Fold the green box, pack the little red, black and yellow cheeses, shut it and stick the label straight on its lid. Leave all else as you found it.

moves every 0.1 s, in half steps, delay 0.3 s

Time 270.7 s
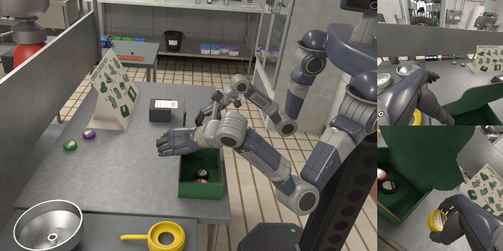C532 R531682532500600501401500488052t515510625i521578626m504577626r488572622l473573609e616678549 L502637444497575566600500504096t515512623i521394624m504394625r488393621l472396602e586653411

R490496404500494500500
R494496443
R498498483498498501500
hold
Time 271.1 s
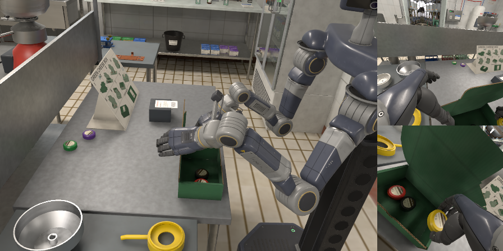C532 R528682512500600500401500483052t515510625i521578626m504577626r488572622l473573609e610677546 L502637444497575566600500504096t515512623i521394624m504394625r488393621l472396602e586653411

hold
hold
hold
R502500504
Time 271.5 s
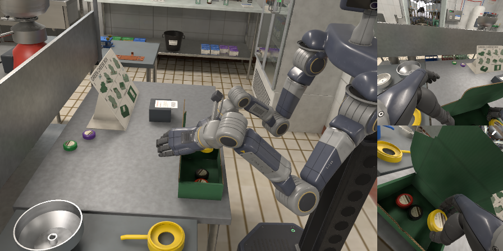C532 R527682504500600500402500481052t516510624i520578625m504577626r488572622l473573609e606676544 L502637444497575566600500504096t515512623i521394624m504394625r488393621l472396602e586653411

R503500505
hold
hold
hold
